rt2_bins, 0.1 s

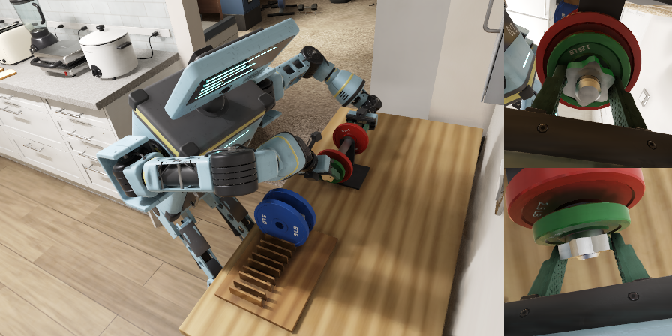R 364 228 93, 17 60 -78, 92 18 34, 52. L 311 476 98, 21 -98 -1, 98 21 2, 49. Base. Camera 875 -553 884, -59 52 -62, 73 67 -13

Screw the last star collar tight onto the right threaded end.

0 128 128 128 128 128 128 157 128 128 128 137 88 127 164 128 128 128
